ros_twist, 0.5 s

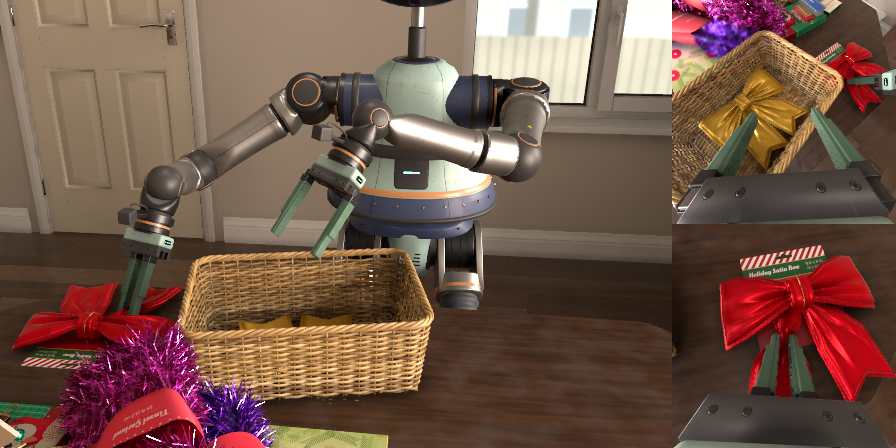R 549 -476 17, 52 -18 -83, -31 -95 1, 12. L 562 -170 173, 51 -47 -72, -58 -80 11, 80. Camera 1532 13 618, -91 -12 -39, -12 99 -1

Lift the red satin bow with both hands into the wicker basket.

right_twist: {linear: {x: -0.176, y: 0.064, z: 0.000}, angular: {x: 0.02, y: 0.00, z: 0.49}}
right_gripper: {position: 0.007}
left_twist: {linear: {x: -0.111, y: -0.085, z: -0.009}, angular: {x: 0.02, y: -0.11, z: -0.65}}
left_gripper: {position: 0.080}
